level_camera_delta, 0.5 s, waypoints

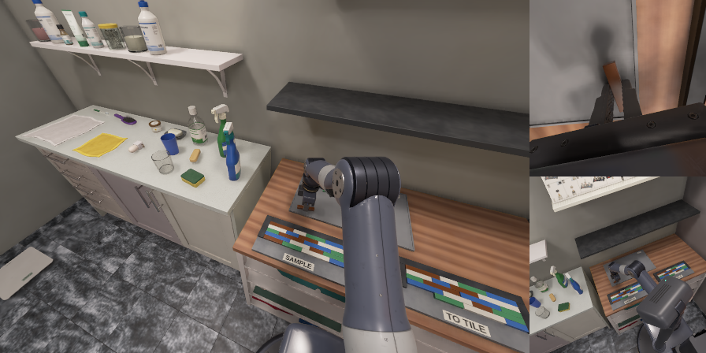R 179 684 535, -1 100 0, -22 0 -98, 15. Base. Camera 1535, 0 69 73, 100 0 0

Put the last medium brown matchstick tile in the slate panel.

R631468356500508500485 B500500500
